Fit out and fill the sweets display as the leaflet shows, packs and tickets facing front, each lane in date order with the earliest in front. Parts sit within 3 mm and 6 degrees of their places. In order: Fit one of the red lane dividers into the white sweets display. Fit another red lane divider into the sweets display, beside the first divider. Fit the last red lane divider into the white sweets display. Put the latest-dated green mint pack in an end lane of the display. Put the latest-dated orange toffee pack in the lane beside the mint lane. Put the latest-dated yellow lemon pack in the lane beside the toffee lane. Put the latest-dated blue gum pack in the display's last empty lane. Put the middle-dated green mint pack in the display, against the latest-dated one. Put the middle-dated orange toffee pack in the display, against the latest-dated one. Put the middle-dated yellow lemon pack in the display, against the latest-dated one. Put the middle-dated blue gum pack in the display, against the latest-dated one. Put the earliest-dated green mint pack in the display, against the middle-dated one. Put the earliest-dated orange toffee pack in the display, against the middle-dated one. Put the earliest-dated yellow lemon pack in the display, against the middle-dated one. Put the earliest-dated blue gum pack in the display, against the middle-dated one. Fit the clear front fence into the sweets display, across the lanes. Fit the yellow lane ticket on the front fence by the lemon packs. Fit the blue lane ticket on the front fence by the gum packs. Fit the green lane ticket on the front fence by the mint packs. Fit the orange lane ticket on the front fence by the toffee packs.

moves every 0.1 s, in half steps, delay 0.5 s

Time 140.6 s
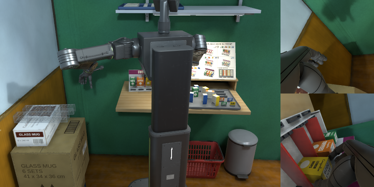C524 R517680747490586550401491497028t513512605i513567605m505537553r492536547l482535543e591620676 L412656644500600500560500420081t513510603i518411604m503410605r489410602l476412586e411586555

R502496497
R502484497
R504468493
R516456479501500498500
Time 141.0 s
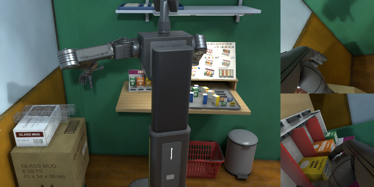C524 R517681747490586550401490497032t513509605i513570605m505537553r492536547l482535543e591620676 L412656644500600500560500420081t513510603i518411604m503410605r489410602l476412586e411586555

R534452456501498498500e575466502
R562464426499496497500t500499500i500499500m500499504r500498502l500498502
R588478397499494497500m500499506r500498505l500498504
R606492381499492497500m500499507r500499504l500499503
R613498374499492497500m500500505r499501504l501500502
